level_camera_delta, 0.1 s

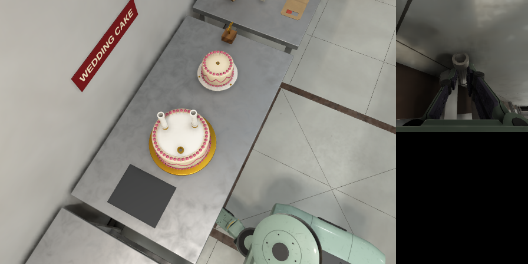R -499 2067 228, -55 80 -25, 41 0 -91, 19. Base. Camera 2097, -4 93 36, 100 4 0

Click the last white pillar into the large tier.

R502500501500500500481 B500500500
